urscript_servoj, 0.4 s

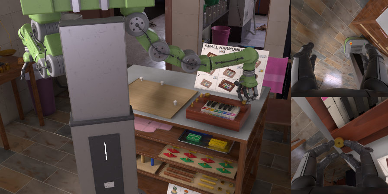R joints 93 36 17 45 144 115 29, 55 -777 897, 2 -7 -100, 94 35 0, 21, tips 18 -19 146, 18 18 146, -18 9 144, -18 -9 144. L joints 26 -34 91 61 73 -163 137, 398 348 1012, 0 0 -100, 0 -100 0, 126, tips 18 74 147, 18 -74 147, -18 -74 147, -18 74 147. Torso joints 768. Base. Camera -1388 -14 1715, 88 -13 -45, -16 -99 -4
servoj([1.6267, 0.6310, 0.2907, 0.7775, 2.5055, 2.0011, 0.4993]) # right
rq_move(212) # right
set_thumb([0.018, -0.019, 0.146]) # right
set_index([0.018, 0.018, 0.146]) # right
set_middle([-0.018, 0.009, 0.144]) # right
set_ring([-0.018, -0.009, 0.144]) # right
servoj([0.4470, -0.5997, 1.5841, 1.0701, 1.2728, -2.8372, 2.3961]) # left
rq_move(0) # left
set_thumb([0.018, 0.074, 0.147]) # left
set_index([0.018, -0.074, 0.147]) # left
set_middle([-0.018, -0.074, 0.147]) # left
set_ring([-0.018, 0.074, 0.147]) # left
set_torso([0.768])
set_base([0.000, 0.000, 0.0000])

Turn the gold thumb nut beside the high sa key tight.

servoj([1.6244, 0.6565, 0.2206, 0.8343, 2.4264, 2.0271, 1.4089]) # right
rq_move(243) # right
set_thumb([0.018, -0.011, 0.144]) # right
set_index([0.018, 0.009, 0.143]) # right
servoj([0.4475, -0.5986, 1.5834, 1.0696, 1.2728, -2.8371, 2.3956]) # left
set_base([0.000, 0.000, -0.0003])
